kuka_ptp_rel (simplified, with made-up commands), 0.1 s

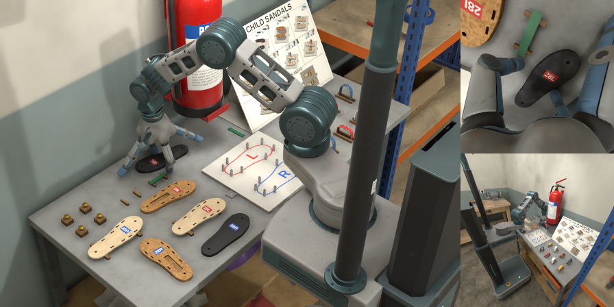R joints 20 -37 50 87 7 46 30, 636 42 18, -3 -10 -100, 95 -30 0, 73, tips 0 -43 158, 124 0 138, 0 49 158, -124 0 138. Torso joints 592. Base. Camera -504 1022 1263, 52 -58 -63, -74 -67 0

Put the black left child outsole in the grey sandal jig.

PTP_REL {A1 -0.02, A2 0.03, A3 0.03, A4 -0.05, A5 0.00, A6 0.03, A7 -0.02}
GRIP(62.9)
SET_thumb({thumb_x 0.0, thumb_y 1.4, thumb_z 0.0})
SET_middle({middle_x 0.0, middle_y -1.1, middle_z 0.0})
